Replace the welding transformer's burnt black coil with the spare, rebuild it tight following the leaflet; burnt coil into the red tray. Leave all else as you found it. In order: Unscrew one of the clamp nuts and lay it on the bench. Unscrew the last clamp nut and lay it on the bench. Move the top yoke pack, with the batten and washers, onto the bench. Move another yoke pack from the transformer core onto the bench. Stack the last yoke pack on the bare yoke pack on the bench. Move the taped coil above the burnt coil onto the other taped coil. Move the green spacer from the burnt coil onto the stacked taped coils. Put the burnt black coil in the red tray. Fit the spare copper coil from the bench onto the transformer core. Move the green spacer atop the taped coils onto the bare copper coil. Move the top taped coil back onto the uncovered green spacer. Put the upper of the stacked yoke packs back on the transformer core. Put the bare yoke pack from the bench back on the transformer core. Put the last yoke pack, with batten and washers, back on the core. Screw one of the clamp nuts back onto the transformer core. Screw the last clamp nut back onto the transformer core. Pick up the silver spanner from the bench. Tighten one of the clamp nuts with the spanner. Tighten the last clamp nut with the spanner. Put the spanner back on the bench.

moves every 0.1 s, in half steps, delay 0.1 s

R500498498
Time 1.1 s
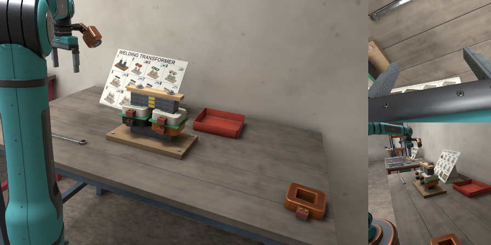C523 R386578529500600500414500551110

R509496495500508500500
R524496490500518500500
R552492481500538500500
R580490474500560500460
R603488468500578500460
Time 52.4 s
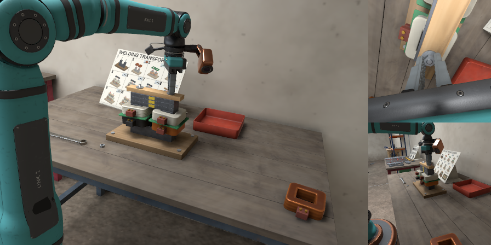C523 R492583496500600499469501595017

R500498498502366500500
R500498498500368500500
R500498498500368500500
R500498498500368500500
R500498498502366500500
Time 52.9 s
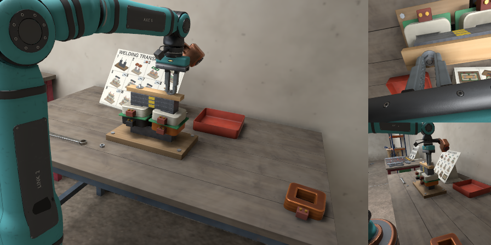C523 R492583497500600499401500511017

R500498498500366500500
R500498498500368502500
R500498498500368502500
R500498498500368502500
R500498498500366500500
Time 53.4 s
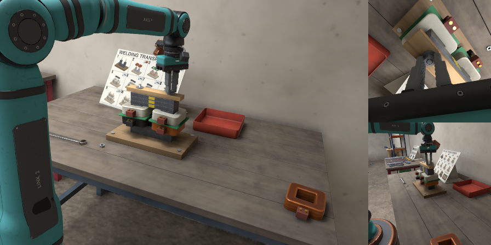C523 R492583496500600500432500427017

R500498498500366500500
R500498498500368500500
R500498498500368500500
R500498498500368500500
R500498498500368500500
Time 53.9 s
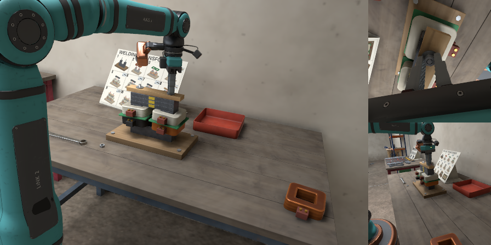C523 R492583496500600500529500404017

R500498498500396500500
R500498498500440500500
hold
hold
hold
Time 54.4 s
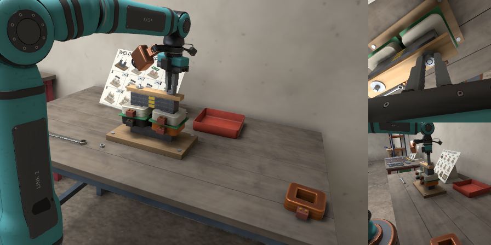C523 R492583496500600501576500435017

R500498498500502500510
R500498498500502500507
hold
R498498498500508500500
R498498498500546500500
R498498498500590500500
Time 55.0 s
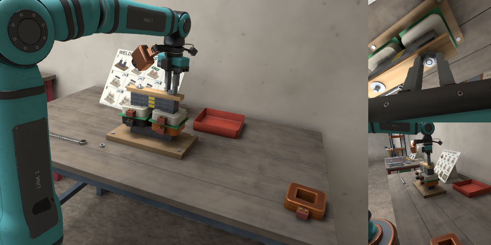C523 R492583496500600500574500433024

R500498498500622500500
R500498498500632500500
R500498498500634500500
R498498498500634500500
R498496498500632500500
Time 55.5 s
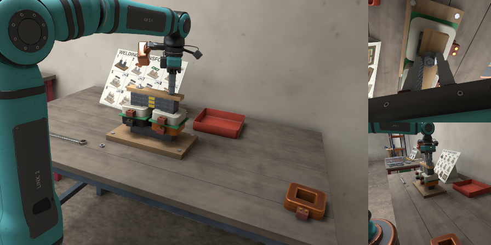C523 R492583496500600500490500401024

R498496500500632500500
R498498500500632498500
R498498500500634498500
R498498498500634498500
R498496498502632500500
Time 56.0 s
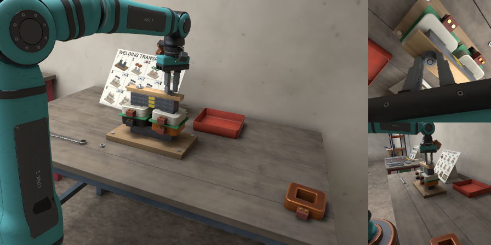C523 R492583497500600499414500449024

R500498498502632500500
R498498498500632498500
R498498498498634498500
R498498498498632500500
R500498498500632500500
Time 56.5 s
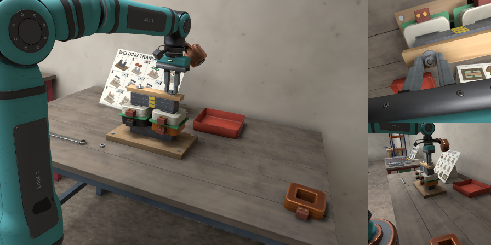C523 R492583496500600500412500548024

R500498498500632500500
R498498500500634498500
R498498500500634500500
R498498500500632500500
R498498498498632500500
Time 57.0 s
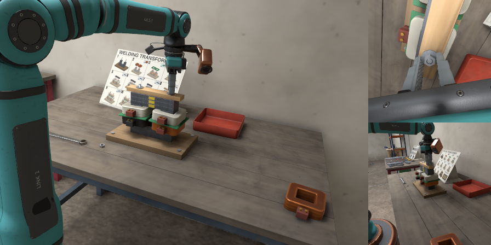C523 R492583496500600501508499600024

R498498498498632500500
R498498498498634500500
R500498498500630500500
R500498498500596500500
R500498498500550500489
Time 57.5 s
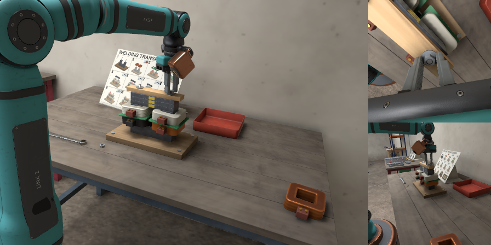C523 R492583496500600500585500553024

hold
R500496500500502500500
hold
R500498500500496500500
R500498500502460500500
R500496500502416500500
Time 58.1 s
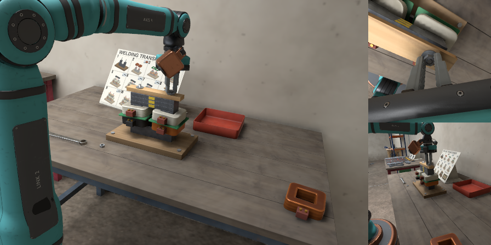C523 R492583496500600500594500534017

R500496500502380500500
R500496500500368500500
R500496498500366498500
R500496498500366498500
R498496498502366498500
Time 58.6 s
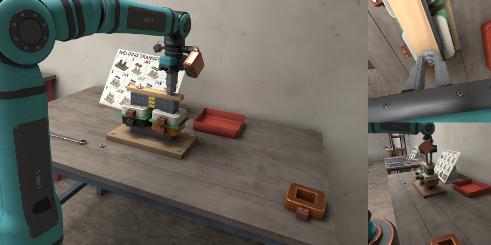C523 R492583496499600499541501591017

R498496498502366500500
R498496498502366500500
R498496498502366500500
R498496498502368500500
R498496498500368500500
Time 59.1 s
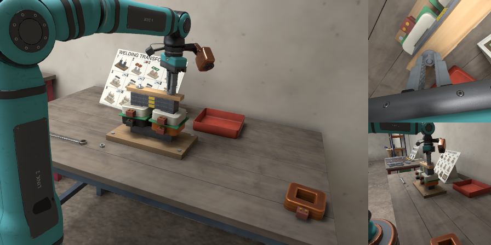C523 R492583497500600500433500574017

R498496498500368500500
R501496496500368500500
R501496496502368500500
R501496496500366502500
R501496496500366502500
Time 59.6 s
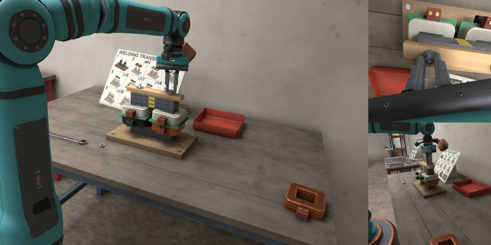C523 R492582497500600500400500491017

R501498496500366500500
R501498496500368500500
R501498496500368500500
R501498496498368500500
R500498498498368500500
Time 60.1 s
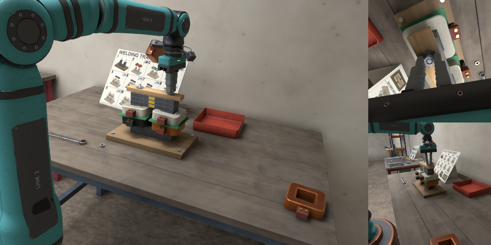C523 R492582497500600501458501409017

R502498498498368500500
R502498498498368500500
R502498498500368500500
R502498498500396500500
R502498498500440500500
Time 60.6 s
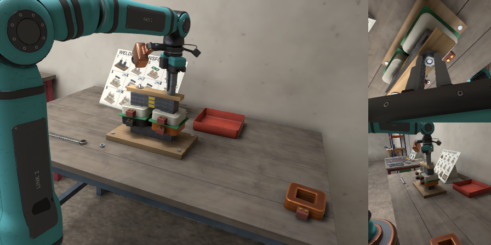C523 R492582496500600501564501424017

hold
hold
hold
R500498498500500500500
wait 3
R498498498500500500500
hold
hold
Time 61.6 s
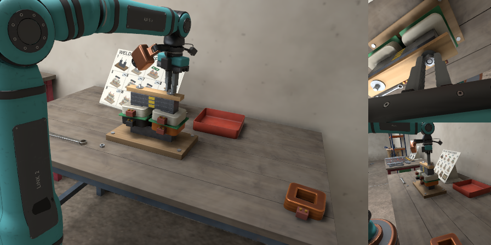C523 R492582496499600500577501436017

hold
R500498498500502498510
R502498498500502498507
hold
R500498500500508500500
R498498500500546500500
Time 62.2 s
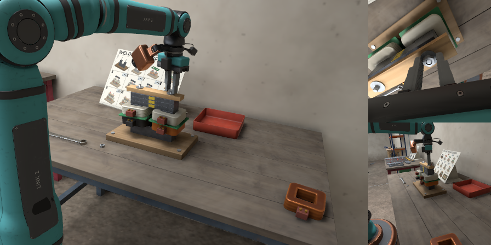C523 R492582496500600500576500435024

R498496498500590500500
R498496498500624500500
R498498498500632500500
R498498498500634500500
R500498498500634500500
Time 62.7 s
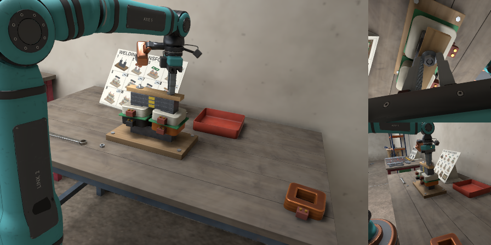C523 R492582496500600499501499400024

R500498498502634500500
R500498498502632498500
R498498498500632498500
R498496498500632500500
R498498500500634500500
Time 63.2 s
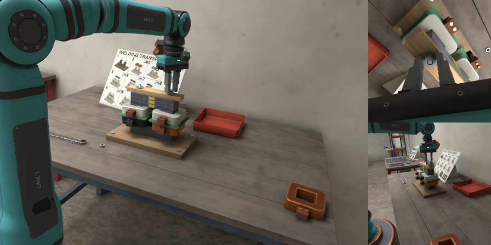C523 R492582496500600499414500449024

R498498498500634500500
R498498498500632498500
R498498498500632498500
R498498500500632498500
R498498500500632500500
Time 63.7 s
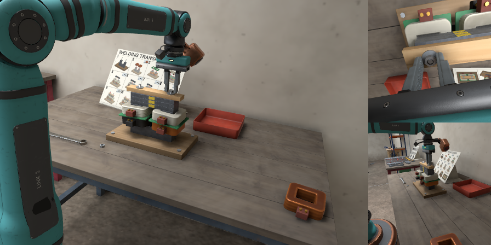C523 R492582496500600500408500539024

R500498498500632500500
R500498498500634500500
R498498498498634498500
R498498500498632500500
R498498500498632500500
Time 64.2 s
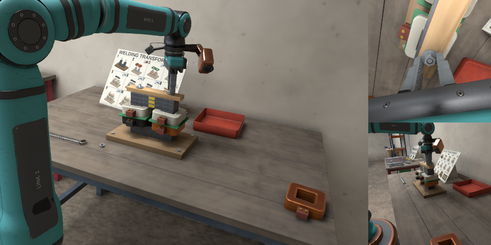C523 R492582496500600500487500599024

R500498498500632500500
R498496498500634500500
R498496498500634500500
R498498498500630500500
R500498498500594500500
